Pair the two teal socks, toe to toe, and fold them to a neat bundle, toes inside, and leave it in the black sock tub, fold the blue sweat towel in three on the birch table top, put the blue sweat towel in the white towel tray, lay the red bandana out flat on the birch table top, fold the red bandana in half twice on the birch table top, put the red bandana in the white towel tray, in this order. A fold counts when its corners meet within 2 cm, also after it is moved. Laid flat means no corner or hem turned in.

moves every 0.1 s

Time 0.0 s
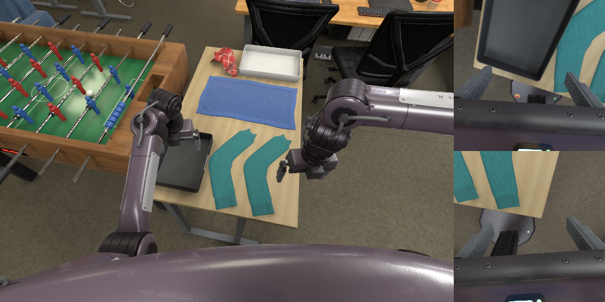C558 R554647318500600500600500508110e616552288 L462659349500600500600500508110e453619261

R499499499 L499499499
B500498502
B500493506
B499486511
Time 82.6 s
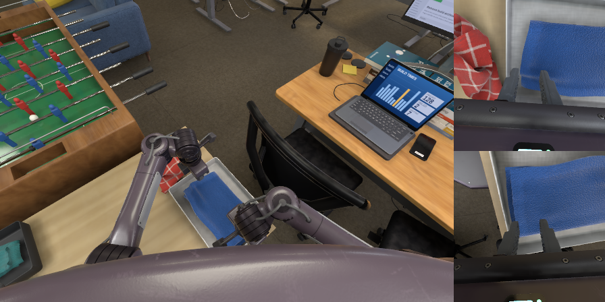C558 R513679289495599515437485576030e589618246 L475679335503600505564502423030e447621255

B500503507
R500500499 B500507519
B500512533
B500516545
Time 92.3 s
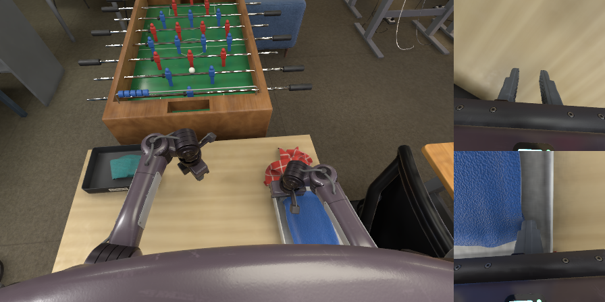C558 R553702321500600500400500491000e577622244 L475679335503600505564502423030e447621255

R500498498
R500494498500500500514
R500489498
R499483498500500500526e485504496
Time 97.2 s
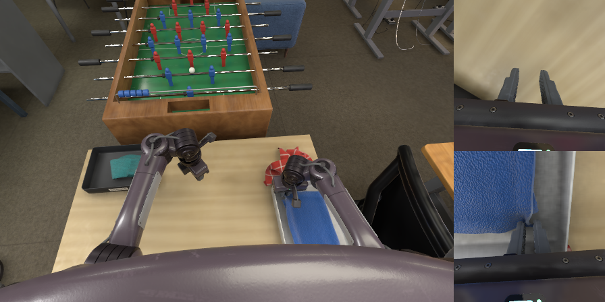C558 R557703326505600500401505491011e580621249 L475679335503600505564502423030e447621256

R503504498500500500494
R505504498500500500494
R503504497
hold
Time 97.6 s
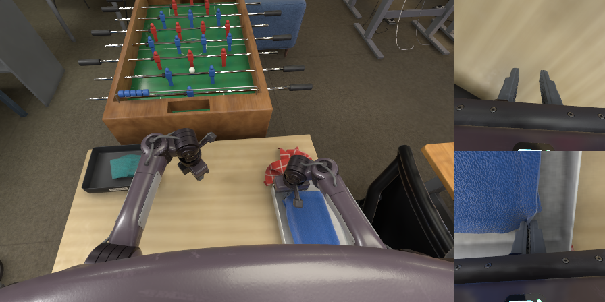C558 R559703326505600500401505491003e580621249 L475679335503600505564502423030e447621255

R502504497
R502502497
R503499496
R504492494
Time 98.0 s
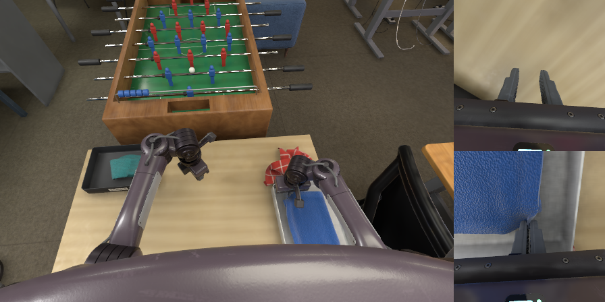C558 R559702325505600500401505491003e580621248 L475679335503600505564502423030e447621255

R504484493
R505478492
R507477490
R509477489e479505488
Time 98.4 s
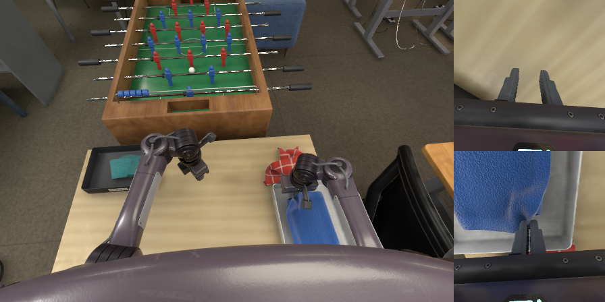C558 R562693322505600501401505491003e576623244 L475679335503600505564502423030e447622255

R510478489e472506488
R508483490500500500500e474504491
R505490493e482503495
R502495496
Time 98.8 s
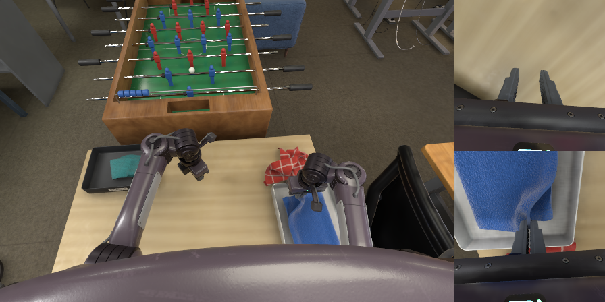C558 R566687319505600501400505491003e566624239 L475679335503600505564502423030e447621255

hold
R500499499
hold
hold
hold
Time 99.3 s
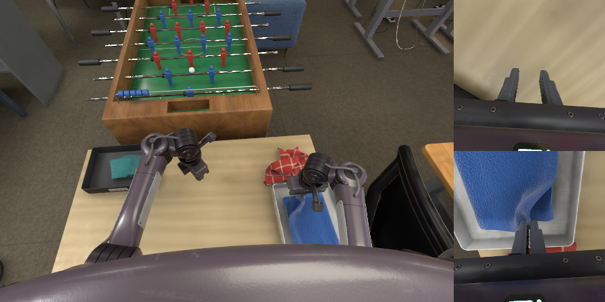C558 R566687318505600500401505491003e565625238 L475679335503600505564502423030e447621255

R497503501500500497500
R495508503500500495500
R493515503501500492500
R491519504501500490500
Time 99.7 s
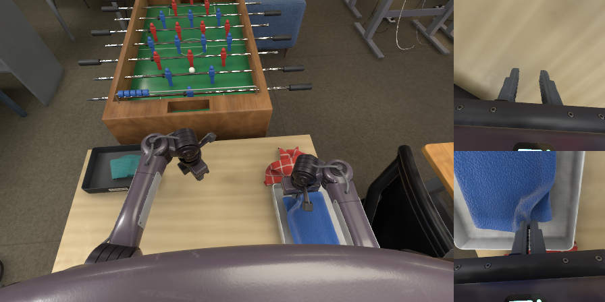C558 R563692320515599501401515491003e575623240 L475679335503600505564502423030e447621255

R492520503501500492500
R493517504501500496500
R494513504
R496508503
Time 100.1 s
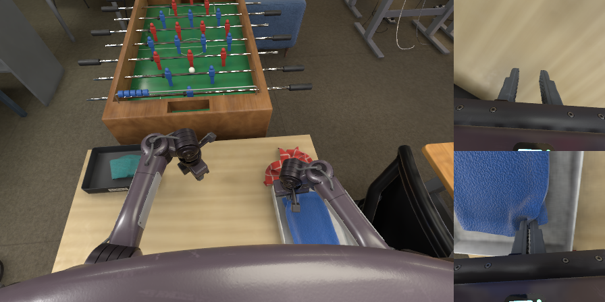C558 R561699322520598501402520491003e584620247 L475679335503600505564502423030e447621255

R498503501
hold
R499499499
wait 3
R498498499500500499517
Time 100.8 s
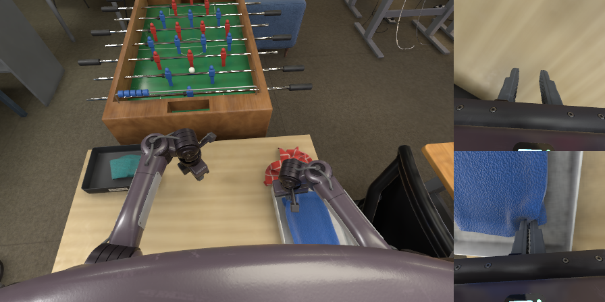C558 R560700322520598502402520491003e584620248 L475679335503600505564502423030e447622255

R496498499
R495498499
R495498499
hold
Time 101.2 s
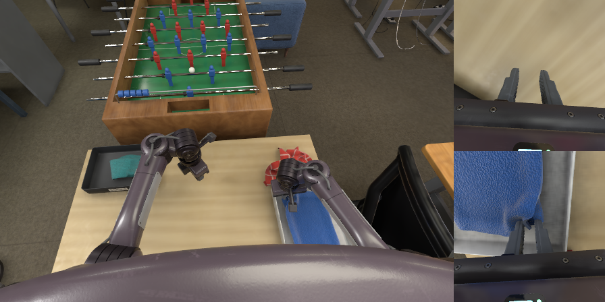C558 R559699322521598502403521491020e583620248 L475679335503600505564502423030e447621255

hold
R499498499
R498496499
R496490498500500501500
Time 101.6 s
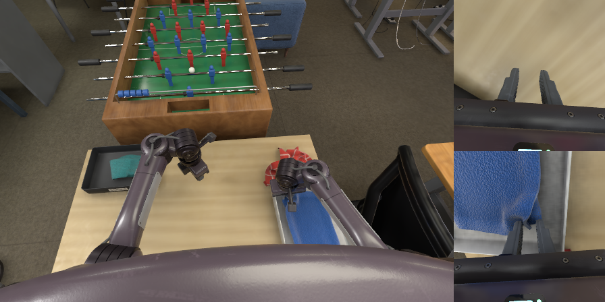C558 R558698322521598502403521491020e582621248 L475679335503600505564502423030e447621255

R493485498500500502500
R492482499500500505500
R493482499500500508500
R495485499499500508500
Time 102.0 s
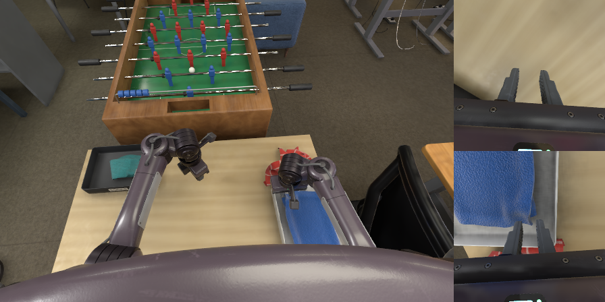C558 R555691322513599502401513491020e575623243 L475679335503600505564502423030e447621255

R497490498499500506500
R498496498500500504500
hold
R500499500
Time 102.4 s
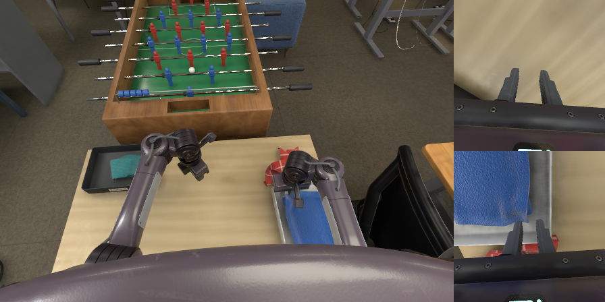C558 R555689322506600501401506491020e568624242 L475679335503600505564502423030e447621255

hold
hold
R500499499
R501495501500501500515
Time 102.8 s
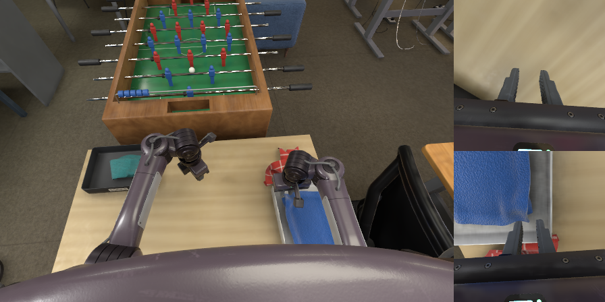C558 R555689322507600501401507491020e568624242 L475679335503600505564502423030e447621255

R503488506500502500500
R505481514501503500516
R509476523502505500500
R514478533503508501500
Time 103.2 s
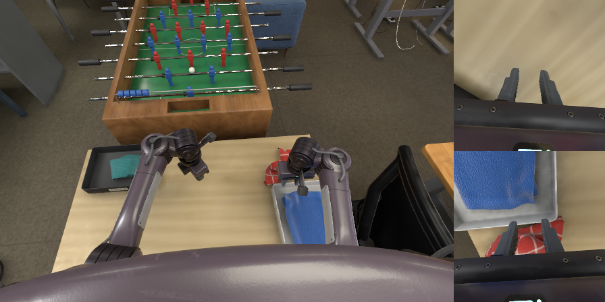C558 R558680331506600503400506498036e560625247 L475679335503600505564502423030e447622255

R518487541503510501500
R520494546503511501500
R521498547504512502500
R521499547504512502500e525487535
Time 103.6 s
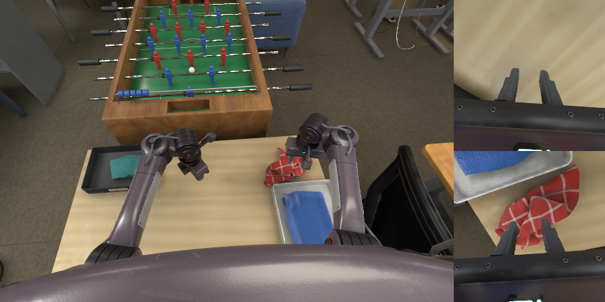C558 R567678351504600506401503516036e565622262 L475679335503600505564502423030e447621255

R521499547504511502500
R519500547504511502500
R519502546504511502500
R517504538504509501500
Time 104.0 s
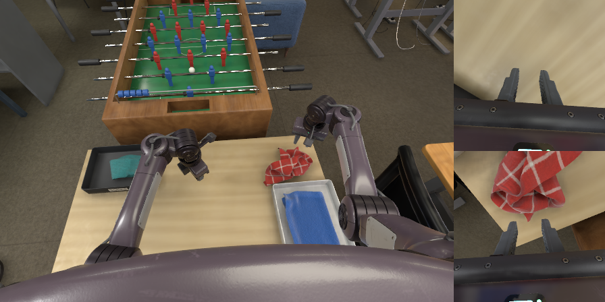C558 R575679372502599510405499532036e573613278 L475679335503600505564502423030e447622254

R513504527503507501500
R507503514502504500500
R502500504
R499499499
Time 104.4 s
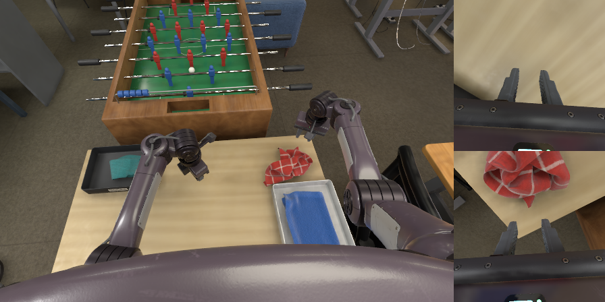C558 R578681377502599512407498536036e575608285 L475679335503600505564502423030e447622254

hold
hold
hold
R498505499
R497513499
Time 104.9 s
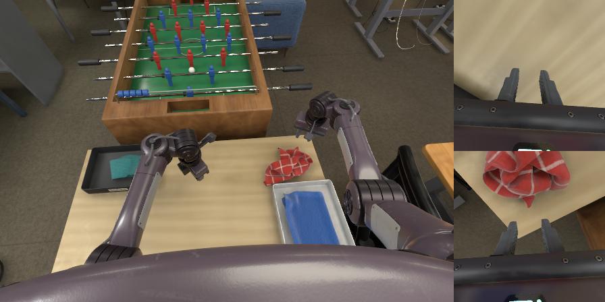C558 R578682377502599512407498536036e576608285 L475679335503600505564502423030e447622254

R497524500
R498533499
R499535499
R499532499
